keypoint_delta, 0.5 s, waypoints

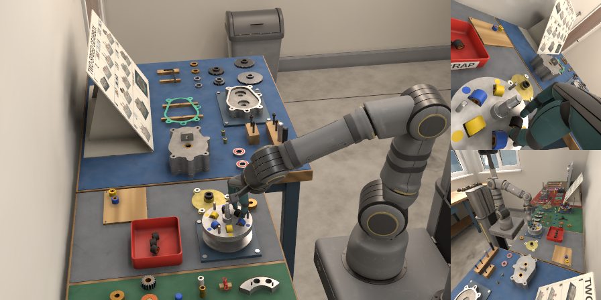R 22 907 1089, 0 100 0, -45 0 89, 11, tips 13 23 104, 13 56 105, 6 37 62. Base. Camera 979, -1 56 83, 100 1 0

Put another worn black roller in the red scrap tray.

R500500500495500510505500490t500506500i501490500m500500500 B500500500
